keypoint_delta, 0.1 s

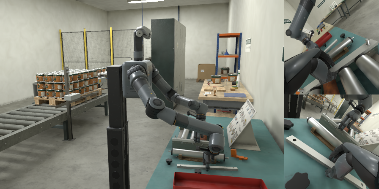R 353 648 1212, -5 100 6, 14 -6 99, 34, tips 17 21 124, 26 71 125, 6 71 124, -13 40 66. L 353 587 1448, -1 100 -6, 29 6 95, 16, tips 17 -30 123, 25 -63 124, 6 -63 124, -13 -40 64. Base. Camera 666, 0 19 98, 100 1 0

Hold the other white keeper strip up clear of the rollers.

R500501500501500506500500497t500502500i500500500m500500500r500500499 L501498500495500486504502515t504469486i499518493m500516492r500500497 B500500500
